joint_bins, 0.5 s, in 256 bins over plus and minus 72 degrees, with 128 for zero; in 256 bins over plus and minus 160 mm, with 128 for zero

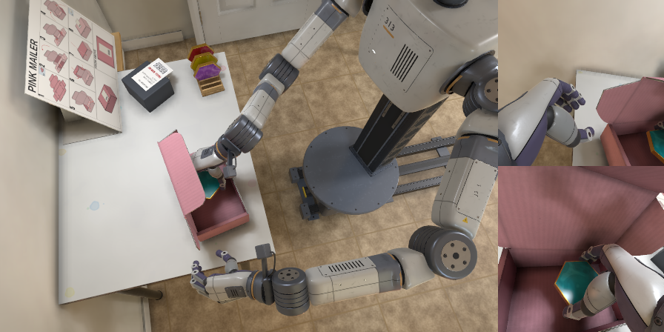R joints 46 -1 -38 80 -5 -91 76, 678 -17 871, 19 24 -95, 81 -58 1, 87, tips 14 -3 124, 24 97 125, 7 100 125, -10 43 56, -22 42 51. L joints 66 39 -64 62 104 -35 16, 758 187 937, 10 -75 -66, -99 -3 -12, 43, tips 15 -18 124, 21 -76 125, 4 -75 125, -13 -76 121, -28 -78 109. Torso joints 647. Camera 717 344 1761, -18 -36 -92, -87 49 -2

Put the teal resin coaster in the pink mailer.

122 128 126 122 123 138 132 191 128 128 128 128 128 128 128 128 128 128 128 128 128 128 128 128 128 128 128 128 128 128 113 128 128 128 128 128 128 128 128 128 128 128 128 128 128 128 128
